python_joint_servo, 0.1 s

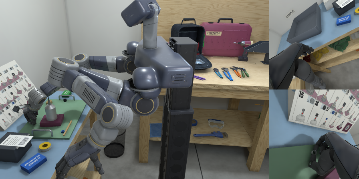R joints 10 86 -110 53 60 -74 99, 662 -152 8, -1 -2 -100, 71 -71 1, 3, tips 18 33 106, 19 60 108, 6 43 69, -10 40 61, -21 39 55. L joints -1 110 84 125 -79 -104 -122, 296 407 183, 0 0 -100, -100 0 0, 96, tips 15 12 123, 21 -106 124, 4 -106 125, -13 -107 122, -28 -104 102. Torso joints 560. Base. Camera 180 924 699, -8 -90 -42, -100 9 1
right.servo_j([0.177, 1.496, -1.926, 0.920, 1.042, -1.294, 1.724])
right.gripper.move(0.003)
right.move_thumb(0.018, 0.033, 0.106)
right.move_index(0.019, 0.060, 0.108)
right.move_middle(0.006, 0.043, 0.069)
right.move_ring(-0.010, 0.040, 0.061)
right.move_little(-0.021, 0.039, 0.055)
left.servo_j([-0.013, 1.928, 1.466, 2.183, -1.383, -1.813, -2.134])
left.gripper.move(0.096)
left.move_thumb(0.015, 0.012, 0.123)
left.move_index(0.021, -0.106, 0.124)
left.move_middle(0.004, -0.106, 0.125)
left.move_ring(-0.013, -0.107, 0.122)
left.move_little(-0.028, -0.104, 0.102)
torso.move(0.560)
base.move(0.000, 0.000, 0.000)

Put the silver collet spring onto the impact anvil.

right.servo_j([0.182, 1.517, -1.929, 0.934, 1.059, -1.303, 1.722])
right.gripper.move(0.000)
right.move_thumb(0.018, 0.035, 0.105)
right.move_index(0.019, 0.056, 0.106)
right.move_middle(0.006, 0.043, 0.067)
right.move_ring(-0.010, 0.040, 0.059)
right.move_little(-0.021, 0.040, 0.053)
left.servo_j([-0.012, 1.928, 1.465, 2.183, -1.384, -1.813, -2.135])
